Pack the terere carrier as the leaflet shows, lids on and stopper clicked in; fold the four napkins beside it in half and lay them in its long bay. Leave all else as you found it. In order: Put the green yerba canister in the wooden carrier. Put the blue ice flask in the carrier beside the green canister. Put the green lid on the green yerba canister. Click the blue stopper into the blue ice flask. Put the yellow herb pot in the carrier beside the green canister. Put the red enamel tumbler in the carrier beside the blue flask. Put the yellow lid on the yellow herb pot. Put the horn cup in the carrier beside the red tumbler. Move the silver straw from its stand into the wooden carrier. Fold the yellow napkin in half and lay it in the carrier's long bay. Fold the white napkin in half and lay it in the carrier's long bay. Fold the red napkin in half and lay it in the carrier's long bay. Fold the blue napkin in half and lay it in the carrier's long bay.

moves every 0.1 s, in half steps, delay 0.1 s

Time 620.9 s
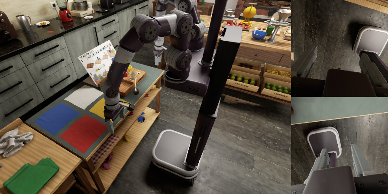C541 R527680564500600500545500589050e535553558 L461666389500600500544500590094e501554411

B512516473
B508511482
B504505492
B503506498
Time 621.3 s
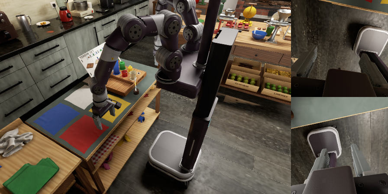C541 R527680564500600500551500586050e535553557 L448666394500600500550500586094e488554413

B507514500
B513527500
B519539499
B523548499
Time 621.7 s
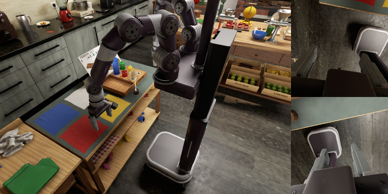C541 R521680560499600499551501586050e529553553 L443665390499600499550501586094e482555410

B526554499
B528556499
B527554499
B523548499
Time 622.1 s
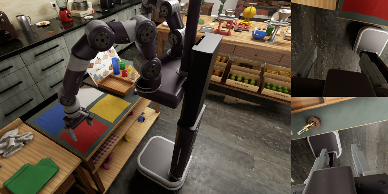C541 R499679545500600500552500586050e509553540 L419666375500600500551500586094e462555397

B519539499
B514528499
B507515499
hold
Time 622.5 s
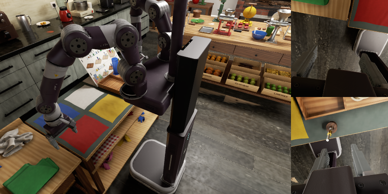C541 R485679536500600500552500586050e494553530 L405666366501600500551500586094e446554387

hold
hold
hold
hold
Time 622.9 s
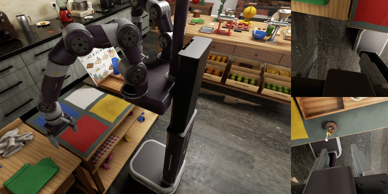C541 R486680537499600500552501585050e493553529 L406665367500600500551500586094e445554386

hold
hold
hold
hold
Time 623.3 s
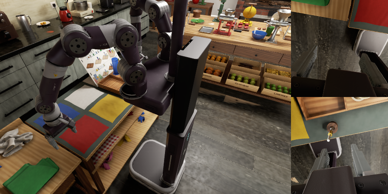C541 R485680536500600500552500586050e493553529 L405666367500600500551500586094e444555386

hold
E502500
E519500
E549500
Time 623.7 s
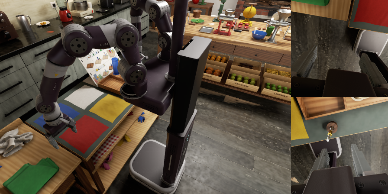C541 R485680536500600500552500585050e493553529 L405666367500600500551500586094e444555386

E584500
E613500
E628500
E628500
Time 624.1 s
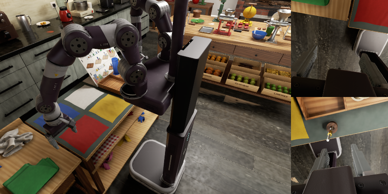C541 R485680536500600500552500585050e493553529 L405666367500600500551500586094e445555386

E611500
E580500
hold
hold
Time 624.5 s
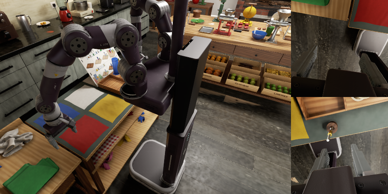C541 R485680536500600500552500585050e493553529 L405666367500600500551500586094e445555386

hold
hold
hold
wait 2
R497508495500500500494
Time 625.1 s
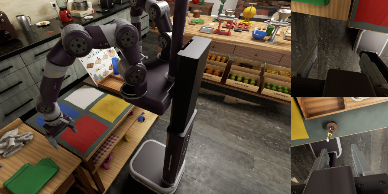C541 R485680536500600500552500585050e493553529 L405666367500600500551500586094e445555386

R488518488500498500500
R480528482
R476534479500496500496
R477540481
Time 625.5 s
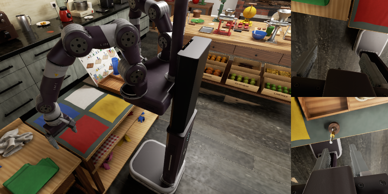C541 R483683534500600500551500586044e490557528 L405666367500600500551500586094e445555386

R483542487
R493544492
R499544498
R501546502
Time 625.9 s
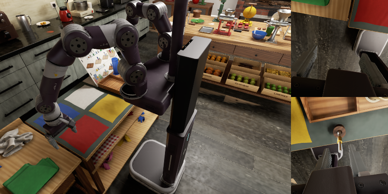C541 R479693531500600500550500587040e486566526 L405666367500600500551500586094e445555386

R501548502
R503548501
R501544502
R501536502
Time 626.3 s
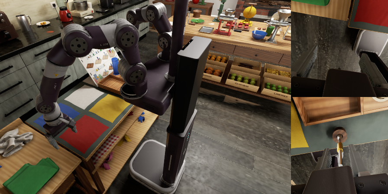C541 R479704531500600500550500587040e486577526 L405666367500600500551500586094e445555386

R500526500
R502512499
hold
hold
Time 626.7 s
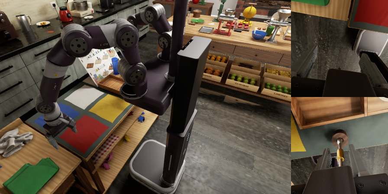C541 R479710531500600500550500587040e486583525 L405666367500600500551500586094e445555386

hold
hold
R501500502500498500500
hold
hold
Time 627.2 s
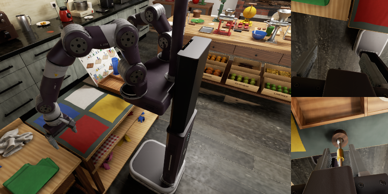C541 R479710531500600500549500587040e486583525 L405666367500600500551500586094e445555386

R502498499
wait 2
R503500501500500500495
hold
R503498501500500500495
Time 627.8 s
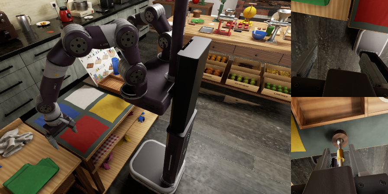C541 R479710531500600500549500587035e486583526 L405666367500600500551500586094e445555386

hold
R502498499500500500495
hold
R502500499501500502495
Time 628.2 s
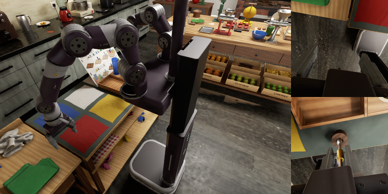C541 R479710531500600500549500587025e485583526 L405666367500600500551500586094e445555386

hold
R503498501500500500495
hold
R501500502500500500495
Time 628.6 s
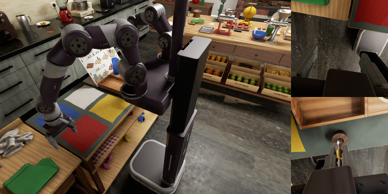C541 R479710531500600500549500587015e486583525 L405666367500600500551500586094e445555386

hold
hold
hold
R502498499500500500496
hold
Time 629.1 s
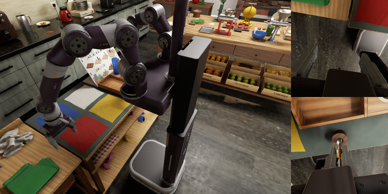C541 R479710531500600500549500587013e485583526 L405666367500600500551500586094e444555386

hold
R503492501
R503484501
R503476501
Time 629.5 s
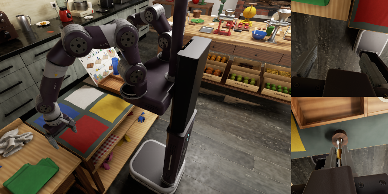C541 R479709531500600500549500587013e485583526 L405666367500600500551500586094e445555386

R502470499
R502466499
R502466499
R503466501
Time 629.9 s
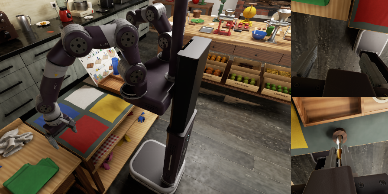C541 R479702531500600500549500587013e485577525 L405666367500600500551500586094e445555386

R505468501
R507472512
R513478525
R521486546
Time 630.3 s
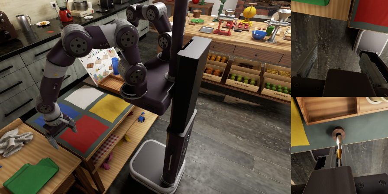C541 R479696533500600500549500587013e486570526 L405666367500600500551500586094e444555386

R527494563
R532498572
R532498572
R527498561
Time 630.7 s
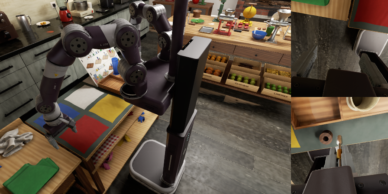C541 R484695546500600499549501587013e490568537 L405666367500600500551500586094e444555386

R523498549
R520498544
R523498549
R527498561
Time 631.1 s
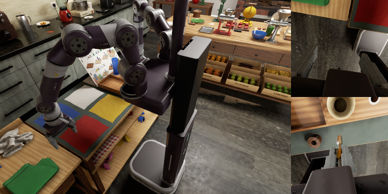C541 R488694557499600499549501587013e494568547 L405666367500600500551500586094e445555386

R530498569
R528496570
R514496566
R497498560
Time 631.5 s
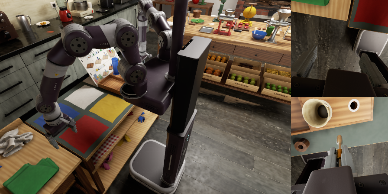C541 R494694572500600499549501587013e501569553 L406666367500600500551500586094e445555386

R480500556
R470500551
R464500549
R466502548
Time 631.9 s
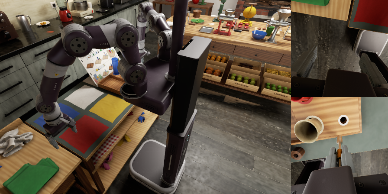C541 R489694583501600500549500587013e502573556 L405666367500600500551500586094e445555386

R472502543
R479500531
R488498519
R496498505
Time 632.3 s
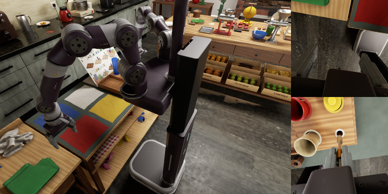C541 R483695592500600500549500587013e500579557 L406666367500600500551500586094e445555386

hold
hold
hold
hold
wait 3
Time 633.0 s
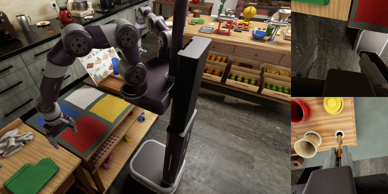C541 R483695592500600500549500587013e500580557 L405666367500600500551500586094e445555386

R502502499
R502506499
R502512499
R502516499
R502518499
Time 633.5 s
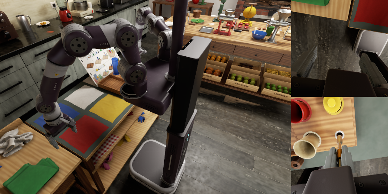C541 R483696592500600500549500587013e500581557 L406666367500600500551500586094e445555386

R502518499
R502520499
R502520499
R500518500
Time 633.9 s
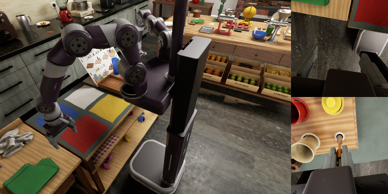C541 R483701592500600500549500587013e500585557 L406666367500600500551500586094e445555386

R502518499
R502518499
R502518499
R501516497
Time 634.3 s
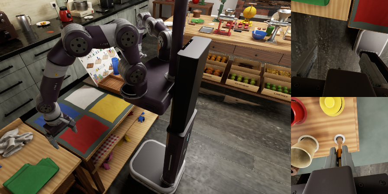C541 R483705592500600500549500587013e500589558 L405666367500600500551500586094e445555386

R500510500
R502504499
hold
hold
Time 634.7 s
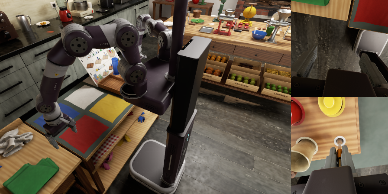C541 R483708592500600500549500587013e499592558 L405666367500600500551500586094e445555386

hold
R502498499500500500531
hold
hold
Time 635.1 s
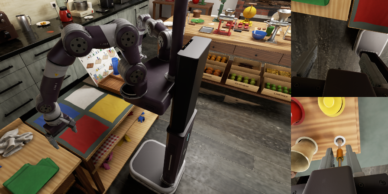C541 R483708592500600500549500587042e500592558 L406666367500600500551500586094e445555386

hold
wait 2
R502488499
R502474499
R502458499
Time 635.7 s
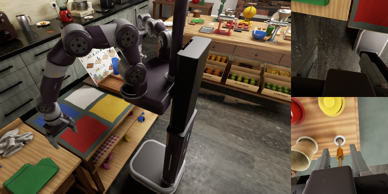C541 R483707592500600500549500587044e500591558 L405666367500600500551500586094e445555386

R500448500
R502446499
R501446497
R502444499
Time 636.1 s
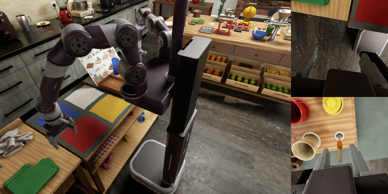C541 R483696592500600500549500587044e500582557 L406666367500600500551500586094e445555386

R502446499
R502456499
R502468499
R500482500
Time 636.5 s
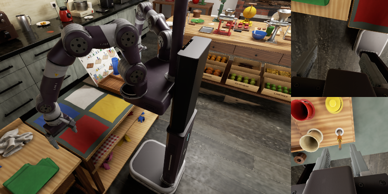C541 R483686592500600500549500587044e501573555 L406666367500600500551500586094e445555386

hold
R502498499
hold
R501498497500500500512 L503498501500500500462
R490496487 L508500514
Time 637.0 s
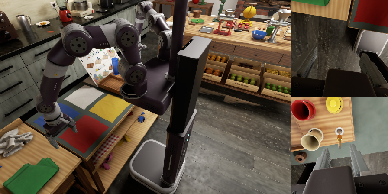C541 R483685592500600500549500587044e501572555 L405666367500600500551500586094e445555386

R477492474 L514504531
R464488459501502502500 L521506550
R455484448 L527506563
R450482441498502501500 L531508570
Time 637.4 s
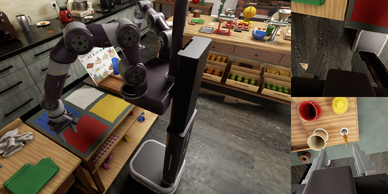C541 R478684587500600501550500587056e498569552 L408667373500600499551501586056e446553389

R449482442 L532508572
R449482442498502501500 L533508574
R448484440 L531508575
R448484440498502501500 L531508575
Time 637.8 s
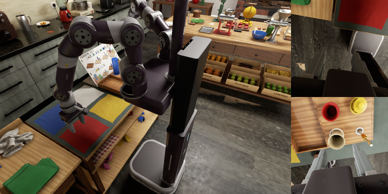C541 R467680575500600500551500586056e490564545 L414668389500600499551501586056e448551397

R448484440e480492479 L530508573e498492536
R451488438500502500500 L532508572
R451492438 L531508575
R452498436e482498478 L531508575e495496543
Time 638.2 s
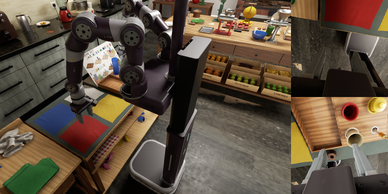C541 R456678563500600500552500585056e483561536 L420670404500600499551501586056e449550405

R454500435e467502461 L533508574
R454500435e469502460 L533510574
R454500435498500501500e469504460 L531508575
R455500434 L531508575
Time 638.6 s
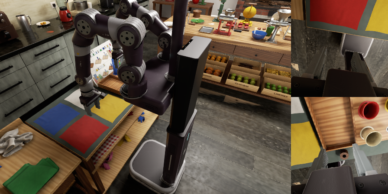C541 R446678549500600501552499585056e476561527 L426673420500600499551501586056e449550415

R456500435 L531508575503502501500
R456502435 L533508574
R454502435 L531508575
R454500435 L531508575
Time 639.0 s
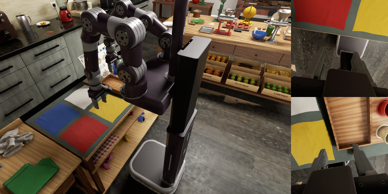C541 R436678536500600500552500585056e470562518 L432675436499600499552501586056e452551425

R455500436 L531508575
R455500436 L531508575
R455500434 L532508576
R454500435 L532508576
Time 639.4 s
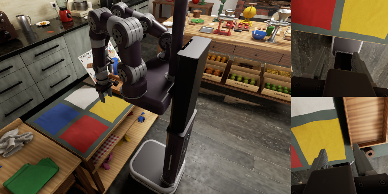C541 R426679522500600500552500585056e465565509 L438677451499600499552501586056e456554435

R456502435 L531508575
R455500436 L531508575
R457500437 L530508573
R463500447 L525506560
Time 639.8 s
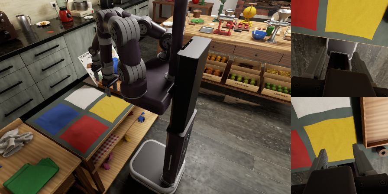C541 R415679509500600501552500585056e461569500 L444679467499600499552501586056e460557445

R475500462 L520504544
R488498479 L512500523
L505498509
R502498499
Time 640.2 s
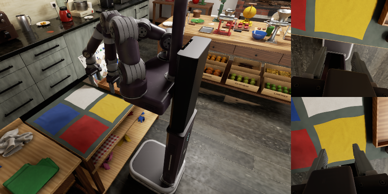C541 R409679500500600500552500585056e459573494 L448680477499600499552501586056e463560450

hold
hold
hold
hold
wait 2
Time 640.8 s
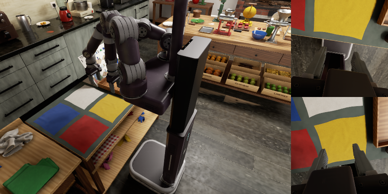C541 R409679500500600500552500585056e459573494 L448680477500600500552500586056e463560450

R502502499 L502502499
R502510499e498514501 L502510499e500514496
R502524499e500528500 L502524499e501530495
R502536499e498540501 L502536499e499540498
R502546499e497546502 L502546499e496546505
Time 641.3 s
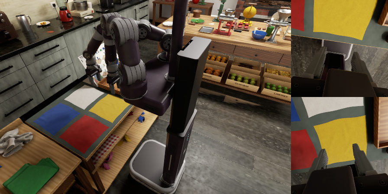C541 R409682500500600500552500585056e458575494 L448683477500600500552500586056e463563450

R503542501e497542502 L502540499e496540505
R503534501e498536501 L502534499e498534501
R502526499e501530502 L502526499e499530498
R503528498e500532500 L503528498e498532501
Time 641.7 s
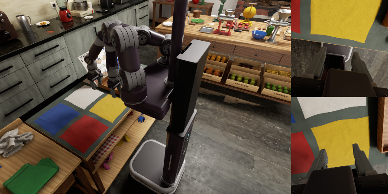C541 R409691501500600500552500585056e458584495 L448691477500600500552500586056e463571450

R503528498e500532500 L502528499e498532501
R502530499e501534502 L502532499e497534499
R500534500e498540501 L502536499e498538501
R502534499e499538503 L502534499e500536500
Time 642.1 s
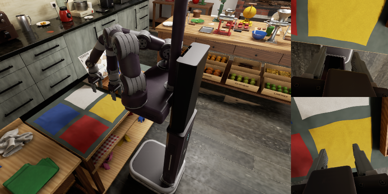C541 R409698500500600500552500585056e458590494 L448698477500600500552500586056e463578450

R502530499e499534503 L503530501e500534500
R502530499e501534502 L503530501e499534498
R503532501e499538503 L502534499e498536501
R503536501e498540501 L502536499e497538502
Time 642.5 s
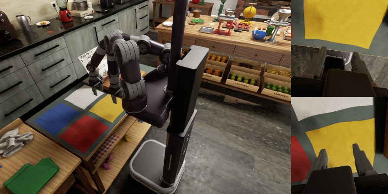C541 R409705500500600500552500585056e458598494 L448705477500600500552500586056e463585450

R502532499e498536501 L502532499e498536501
R502530499e498534501 L502530499e499534498
R502528499e500532500 L502530499e497532499
R502528499e501532502 L502528499e497532499
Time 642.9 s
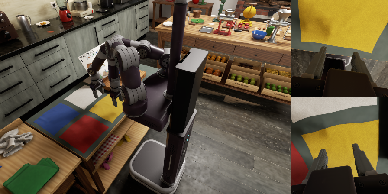C541 R409712500500600500552500585056e458605494 L448713477500600500552500586056e463593450

R502520499e503526501 L500520500e500524496
Le500514493
hold
hold
